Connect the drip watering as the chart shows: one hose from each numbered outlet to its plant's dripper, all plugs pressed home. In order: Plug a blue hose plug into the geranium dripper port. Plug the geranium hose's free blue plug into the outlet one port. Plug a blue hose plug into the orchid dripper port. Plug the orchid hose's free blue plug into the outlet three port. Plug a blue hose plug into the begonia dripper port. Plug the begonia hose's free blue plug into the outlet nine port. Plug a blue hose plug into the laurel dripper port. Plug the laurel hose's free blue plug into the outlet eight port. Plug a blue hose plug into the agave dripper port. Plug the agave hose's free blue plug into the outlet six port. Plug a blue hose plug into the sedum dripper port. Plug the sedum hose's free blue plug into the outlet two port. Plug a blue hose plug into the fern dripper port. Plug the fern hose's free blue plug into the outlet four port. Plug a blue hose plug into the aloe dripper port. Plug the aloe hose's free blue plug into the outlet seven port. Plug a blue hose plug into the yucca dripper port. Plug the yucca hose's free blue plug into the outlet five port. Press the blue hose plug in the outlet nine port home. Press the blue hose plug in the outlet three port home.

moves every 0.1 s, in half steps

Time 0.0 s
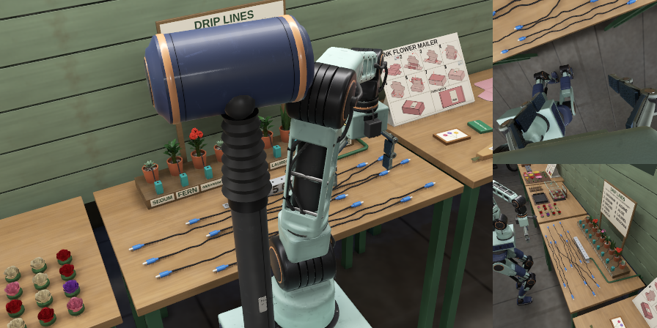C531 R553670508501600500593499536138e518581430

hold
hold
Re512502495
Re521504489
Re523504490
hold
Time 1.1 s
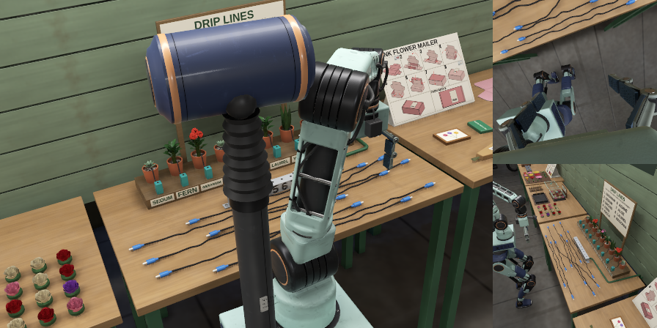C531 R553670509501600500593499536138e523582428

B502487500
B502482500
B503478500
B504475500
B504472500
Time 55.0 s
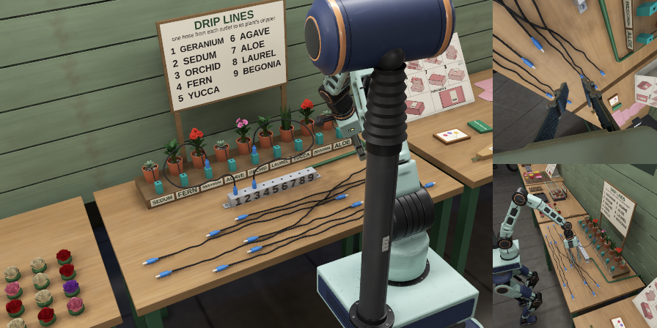C531 R575709605538588529485475596033e550593515

R580542560491470461500
R582546564491470461500
R581548566493472463500
R581552566494476468500
R568554561496482476500
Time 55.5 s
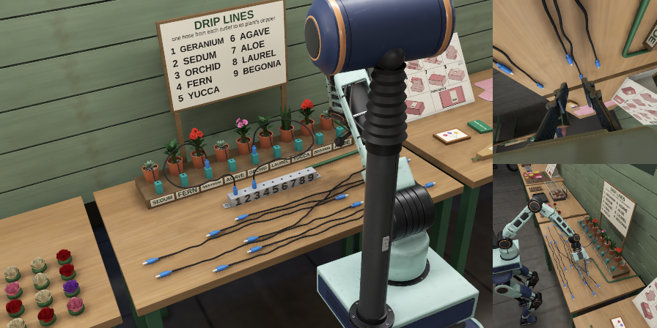C531 R598721622558574533455495589033e544610535

R552552552497486484500
R537548539
R524540524502496498500
R507522513
hold
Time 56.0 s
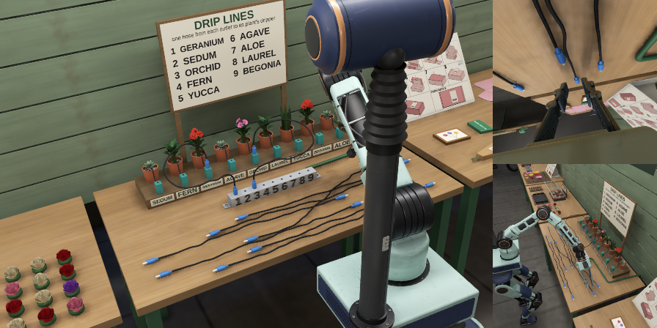C531 R607732631562570536449501586034e544623545

hold
hold
hold
hold
hold
R515508513500504500500
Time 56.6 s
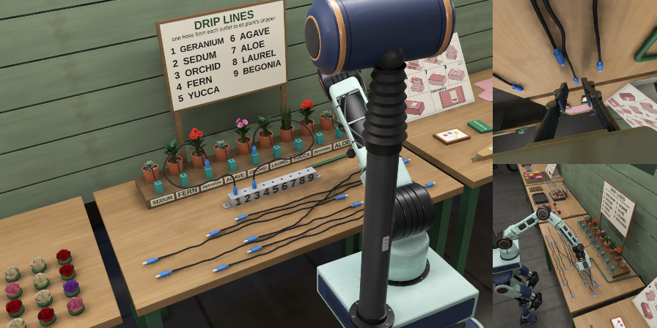C531 R607732631562570536449500586033e544623545

R530514524500506500488
R536518525
R533518520
R525520516502500500500
R517522511
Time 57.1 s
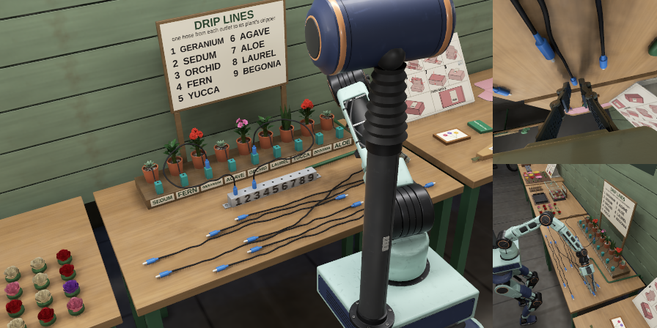C531 R615738637562570534452500588021e550630550

R510518505
R504512502
R500506500
hold
hold
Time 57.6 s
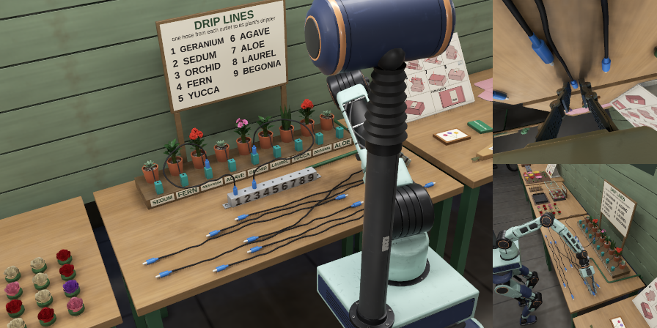C531 R616740637563570535451500587021e550632551

R498502500500500500478
hold
hold
hold
hold
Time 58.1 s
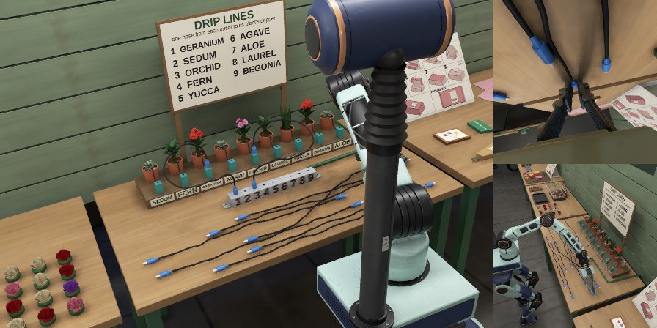C531 R616740637563570535452500587013e550632551

hold
hold
hold
R496478502
R492452503500500502500
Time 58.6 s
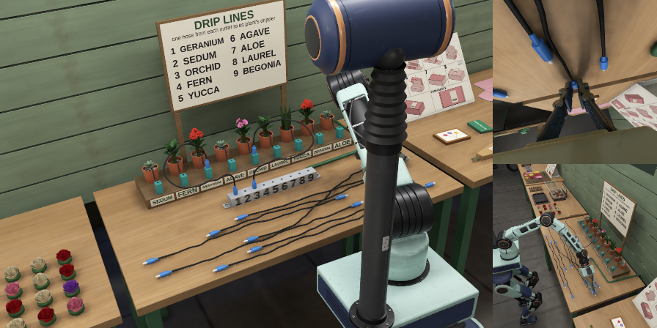C531 R615737638562570535451500587012e550631551

R481430507501506508500
R471424512505512516500
R461422517508520527500
R457424519511528537500
R454432523513532543500
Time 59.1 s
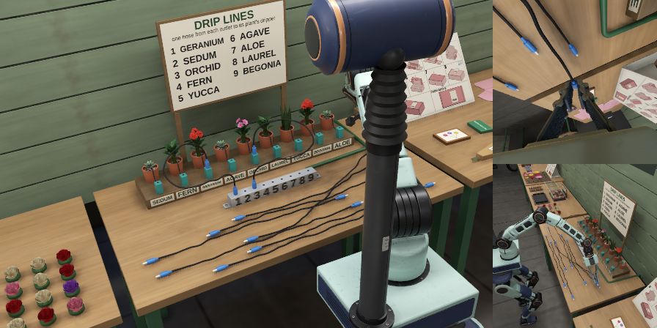C531 R606716641551580531470483594012e560618544

R452438523513532545500
R452444523515534545500
R452452521515534545500
R450458522515536547500
R452462521515534547500
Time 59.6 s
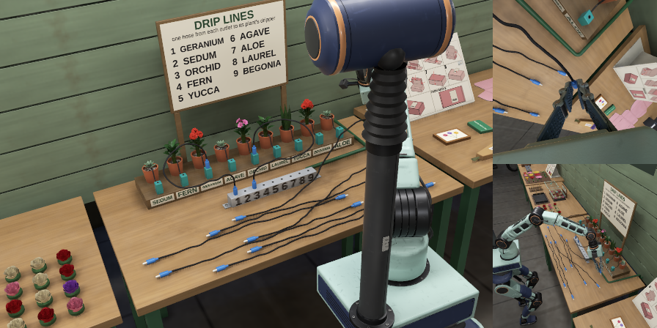C531 R593702647523592531513466593012e569614541

R450466520515536547500
R449472518515534547500
R446478520515534547500
R446480520515534545500
R442484522515536547500
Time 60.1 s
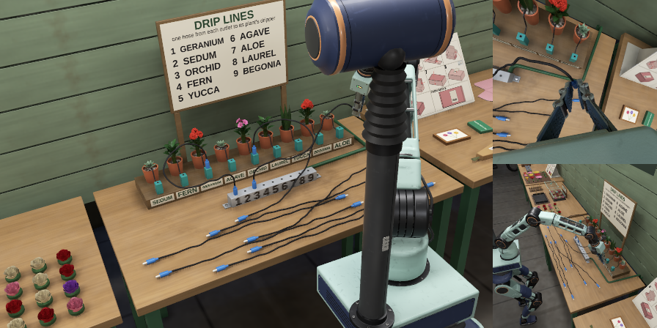C531 R578696653494591542557469576012e576611539

R440492520515534545500
R436500523515534545500
R432510523515534545500
R428526525515532543500
R430538525513530539500
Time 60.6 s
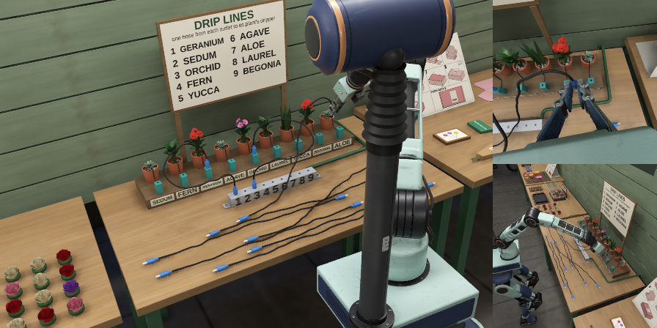C531 R559699659474576559586491550012e579610537

R440552524510522529500
R455562519507512517500
R471562514503506508500
R483550509
R492528503
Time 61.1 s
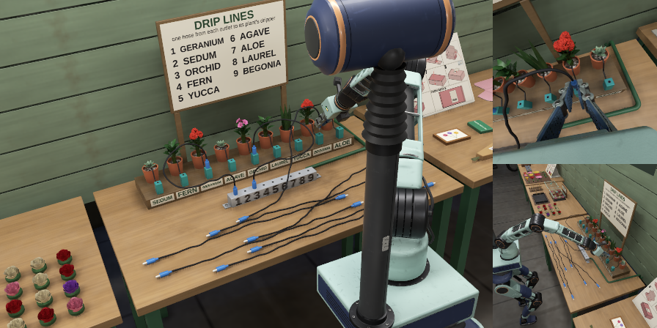C531 R549713664471571564591500541012e581619543

hold
hold
hold
hold
hold
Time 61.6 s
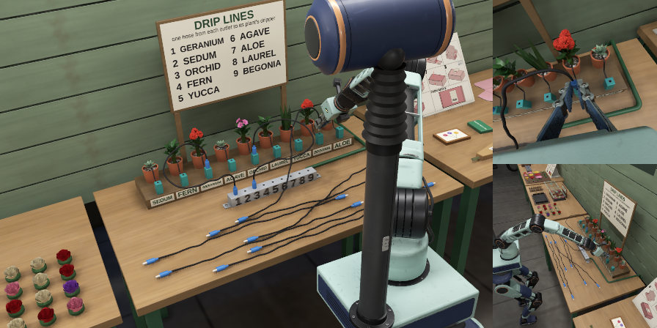C531 R549713664471571564591499542012e581619544

hold
hold
hold
hold
hold
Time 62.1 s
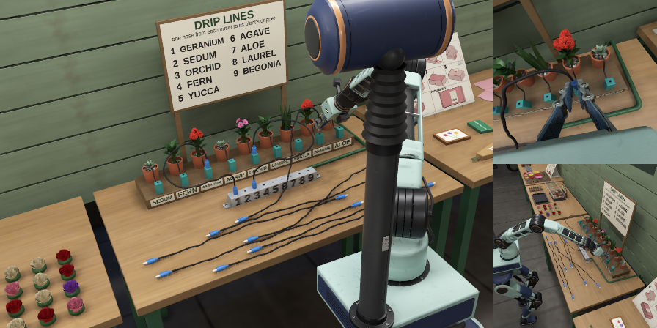C531 R549713664471571564591499542012e581619544

hold
R500508502498500502500
R502514502
R502518502500500502500
R500516500
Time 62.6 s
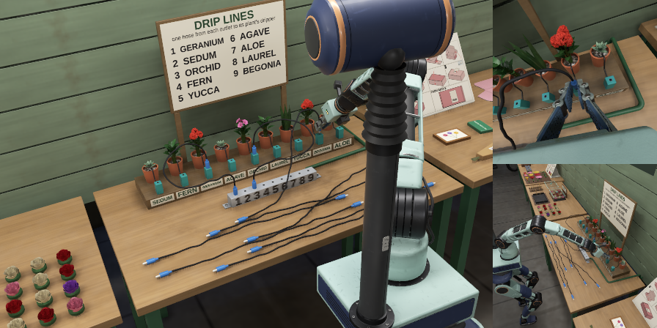C531 R550716664470571564591501542012e582621545

R500520498498500500500
R500522496
R500528496496500498500
R500534496494500498500
R502536496492500497500
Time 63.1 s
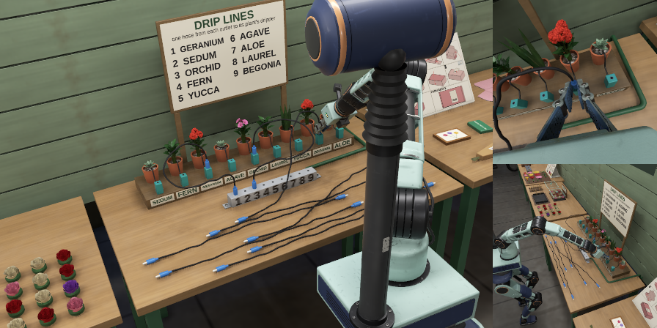C531 R550718664471571564591500541012e582623546

R502540494
R500536496
R500530496
R500516500496500500500
R500504500498500502500
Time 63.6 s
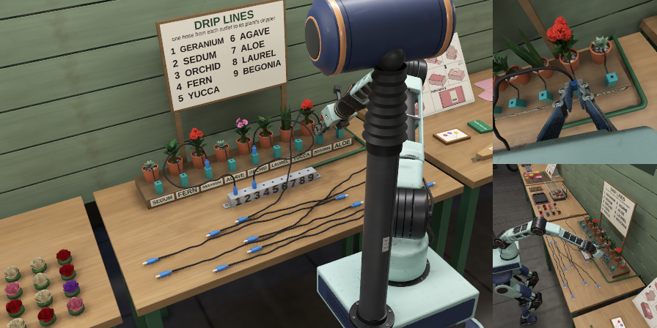C531 R550720664471571564591501541012e583623546

R500500502500500502500
hold
hold
R500500502500500500510
R500500502500500500509
hold
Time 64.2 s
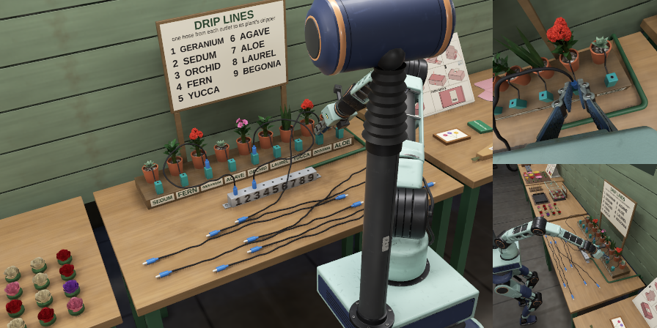C531 R550719664470571564591501541019e583623546

hold
hold
hold
R507482484
R515460465
R518442443
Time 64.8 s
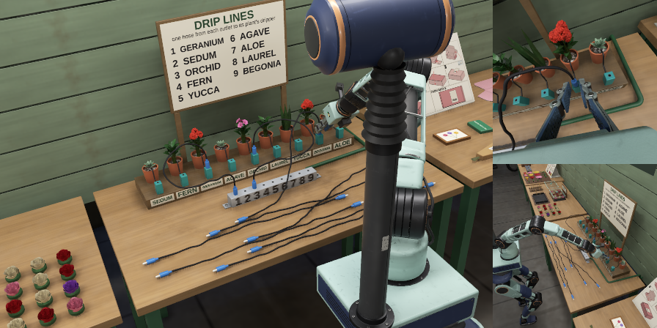C531 R551715660470571564591501541021e585619542

R517440427496500500500
R515442409484508503500
R508446394471516506512
R494456387461520507500
R486468387455524507500
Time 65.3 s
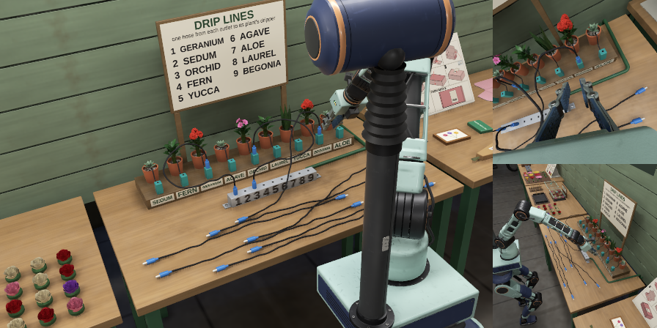C531 R554700635473580554595511531030e577597523

R478480392453526507500
R470488395449528508500
R463496403449528508500
R455502408447528508500
R446508416447528508500
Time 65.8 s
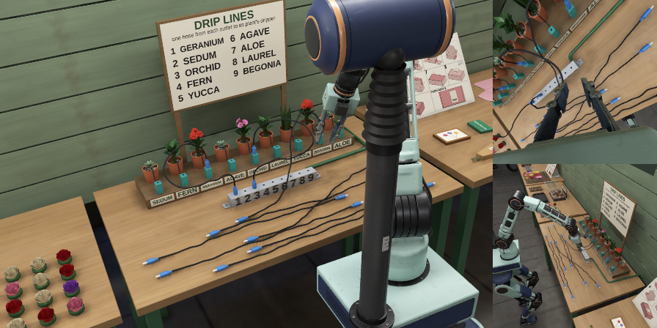C531 R545697607476595521597525496033e564591514

R439514423447528508500
R431520431447528510500
R422524436445530510500
R416530446447528510500
R409536455449528510500
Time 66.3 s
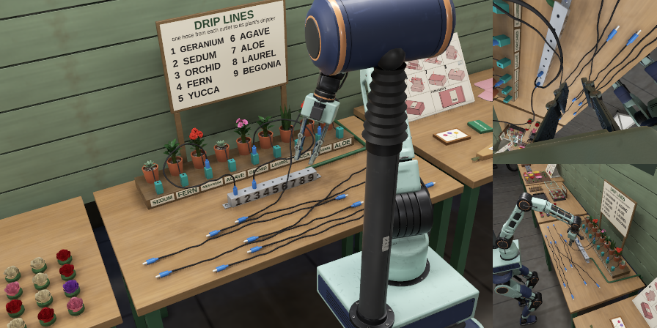C531 R526703589468593482588522458033e558598524

R406542471453528509500
R403548483455526509500
R402558495457524509500
R409568507463522507500
R423576510471518506500
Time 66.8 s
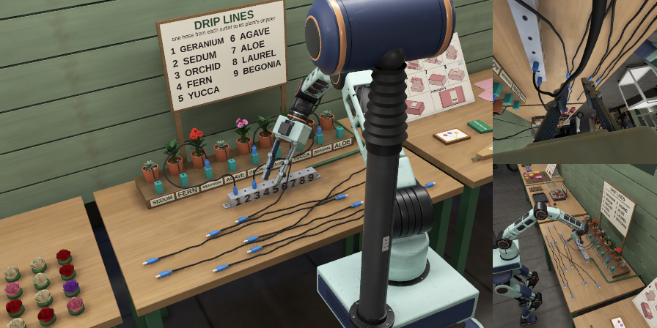C531 R499718585455577455574504433033e550619543

R443574510482512505500
R464564505492508505500
R482552501
R494530500
hold
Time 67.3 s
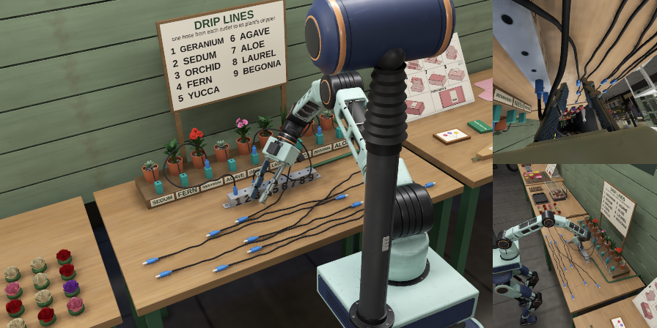C531 R490733586450571451569500428033e546634551

R500500500500500500500
hold
hold
hold
hold
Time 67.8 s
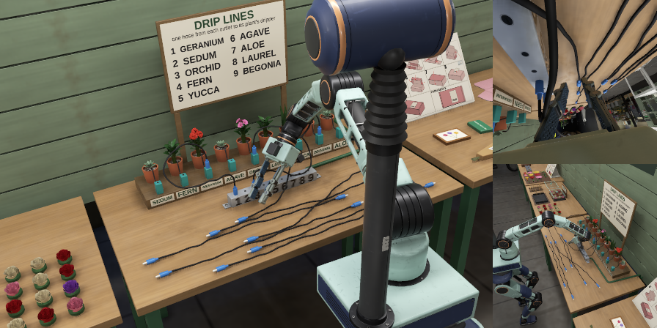C531 R490733586450571451569500428033e546634551

hold
hold
hold
hold
hold
R487500483500512498500
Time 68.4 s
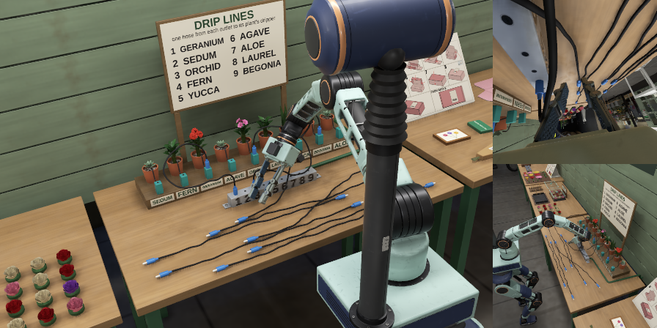C531 R490733586450571451569500428033e546633551

R476500466500522498500
R475496458500526500500
R477500460500526500488
R474508468
R470516476500504500500
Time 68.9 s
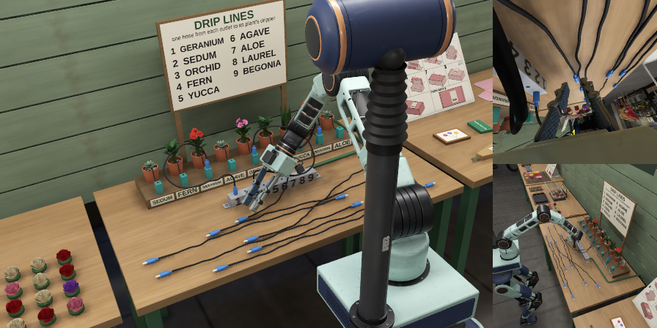C531 R483734576441571462554500416025e547622545

R475518484
R483512491
R483508507
R482506521
R491506517
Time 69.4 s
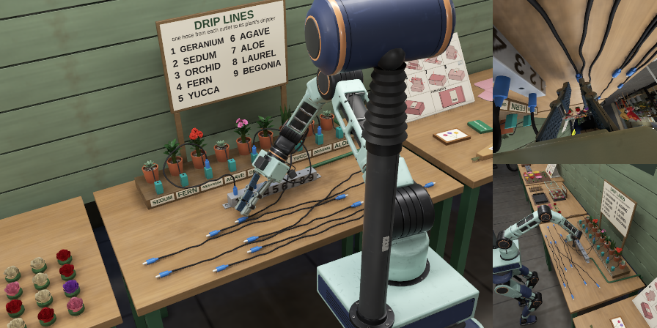C531 R477737576441571462554500416021e544625546

R497508508
R500508500
R498508500
R500506500
hold
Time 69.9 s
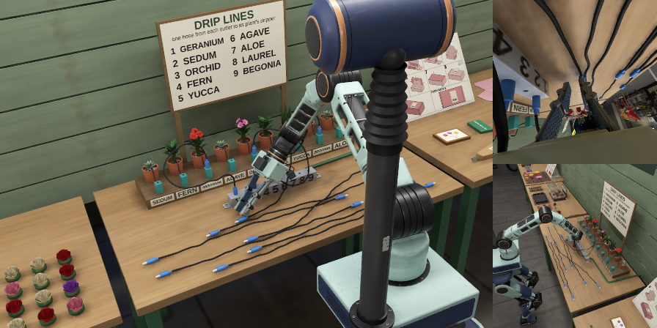C531 R477738577441571462554500416021e544626547

R500506500500500498478
hold
R498504500500500500500
hold
hold
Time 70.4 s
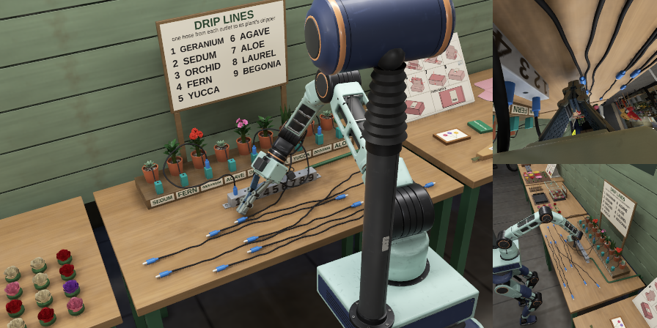C531 R477739577441571462553499416000e543627547

R500500500
hold
hold
hold
hold
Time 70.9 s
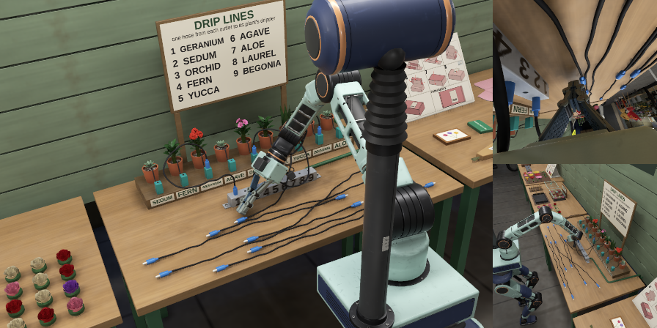C531 R477739577441571462553499416000e543627547

R506488504
R514476507500500500534
R524476502
R528482496500502500500
R529490494
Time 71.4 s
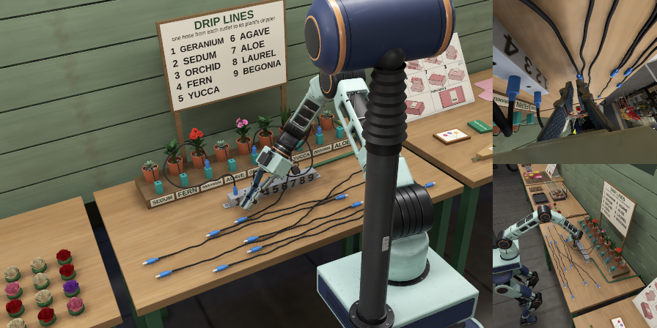C531 R482734578441571463553500415017e546623545

R527498492
R516502495
hold
hold
hold
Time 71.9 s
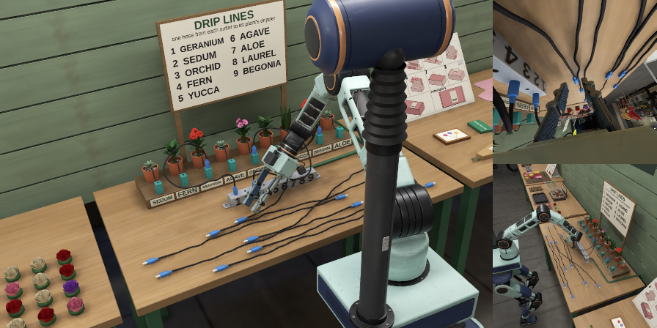C531 R485734577441571463553500415034e548621545

hold
hold
hold
hold
hold
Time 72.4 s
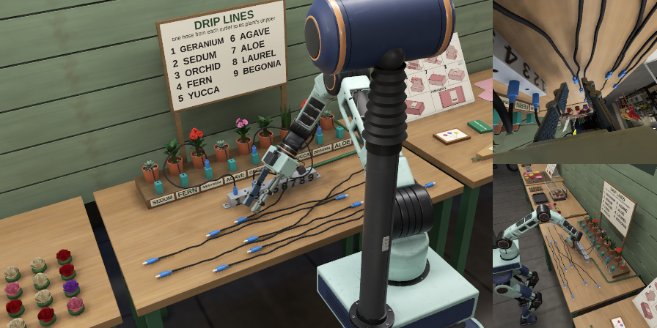C531 R485734576441571463553499415034e548621545

hold
hold
hold
R488504493500502502500
R475508486500504502487
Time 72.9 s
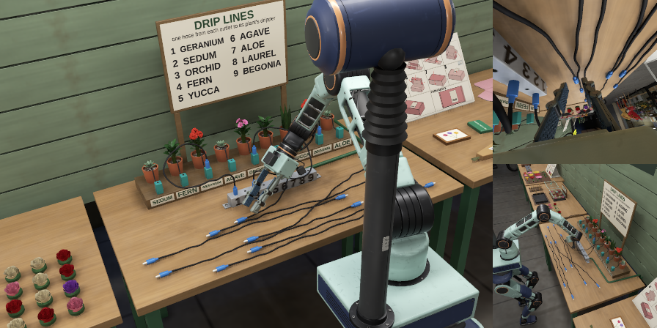C531 R484734576440571463552500415034e548621545

R471514482
R475518484
R481518489
R486514495
R485508509
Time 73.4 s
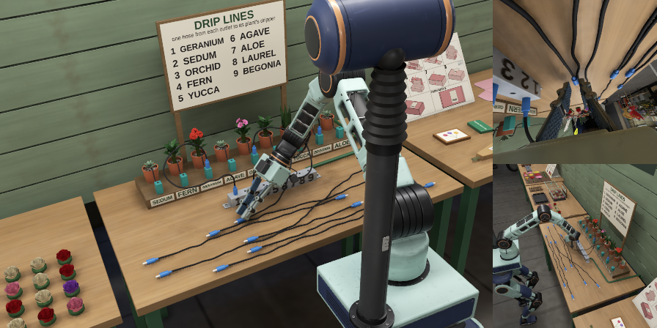C531 R478738573439571464551500414021e545623545

R484504521
R489506517
R495508508
R500510502
R500514502
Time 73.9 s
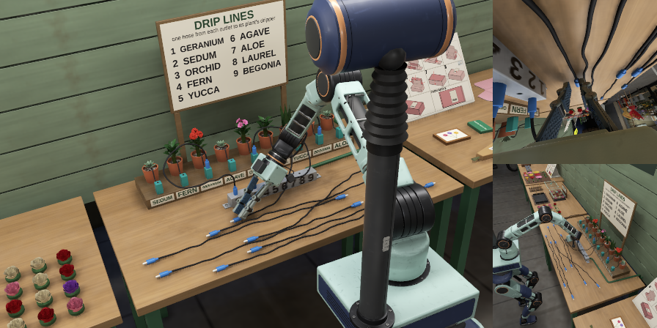C531 R476740575440571463552500414021e544626547

hold
R498508502502500500479
hold
hold
hold
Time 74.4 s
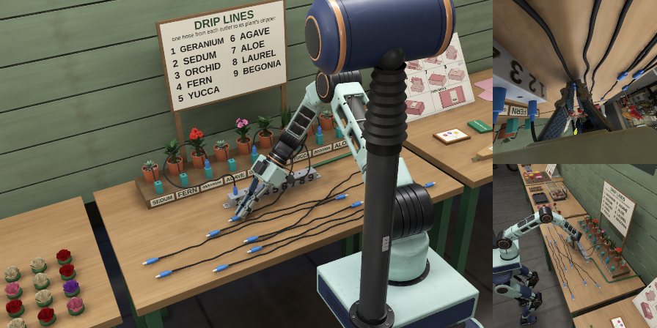C531 R476741576439571463552500414006e544627547

hold
hold
hold
hold
R500502502500500500514
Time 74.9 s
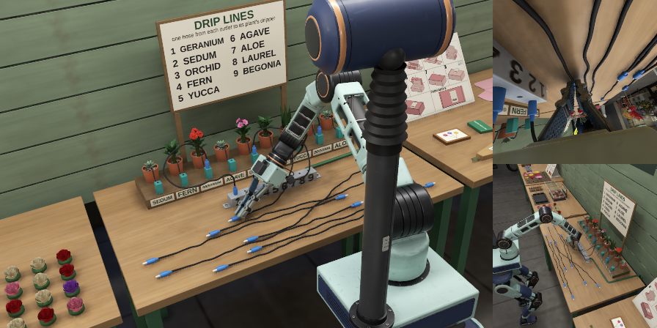C531 R476741576439571464552500414005e544627547

hold
hold
hold
R498498498
R494494496
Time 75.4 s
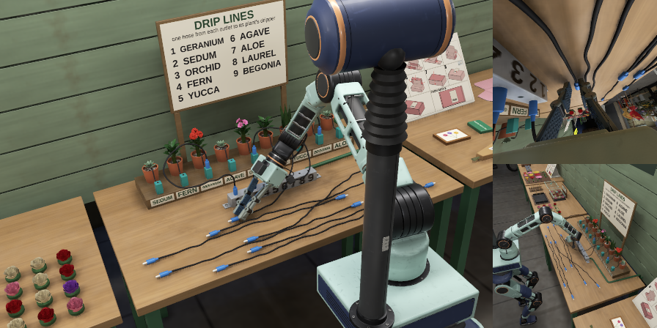C531 R476741576439571464552500414020e544627547

R490494493
R489496491
R488498493
R494500498
hold
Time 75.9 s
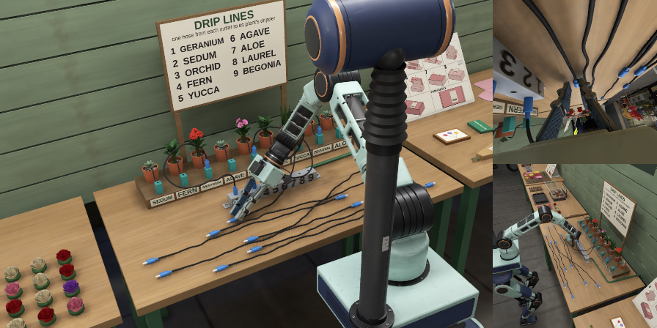C531 R473740574439571464552500414020e543626546

hold
hold
hold
hold
hold
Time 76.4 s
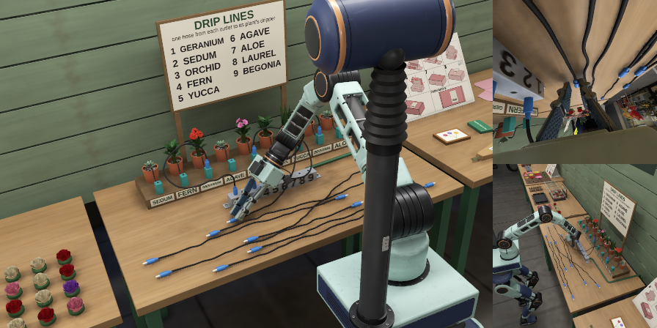C531 R473740574439571464552500414020e543626546

hold
hold
R496504494
R493508487500500500480
R495506490
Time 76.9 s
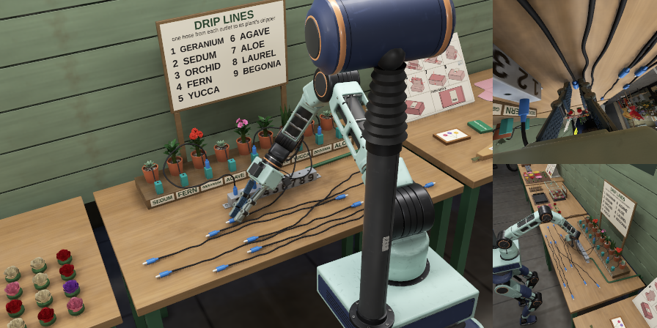C531 R472741573439571464552500414014e542626546

R498502496
hold
hold
hold
hold
hold
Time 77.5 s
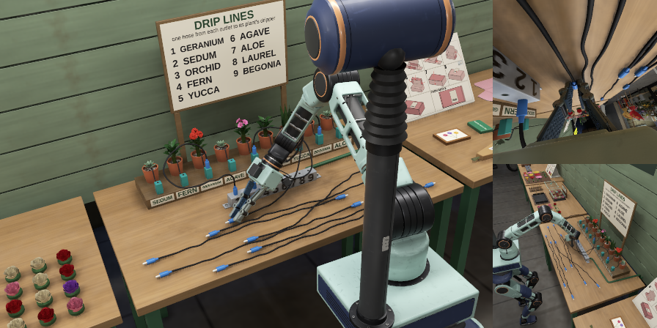C531 R472741572439571464552500414012e542626546

R504476502
R510448503500500498500
R522426506507496492500
R530416506513488487500
R541410509522480480500
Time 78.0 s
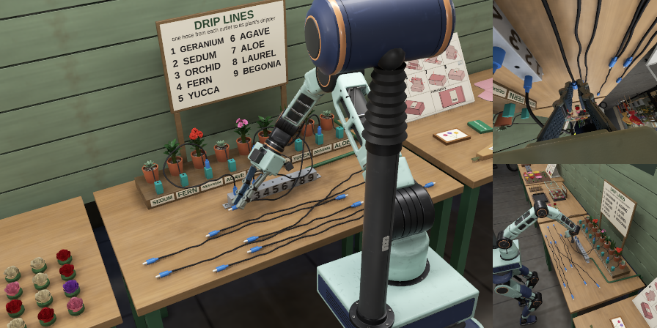C531 R476726574444575466554502416012e543615538

R551412512528472472500
R555424514532468468500
R559430516534464468500
R563438517536460471500
R565450517536460473500
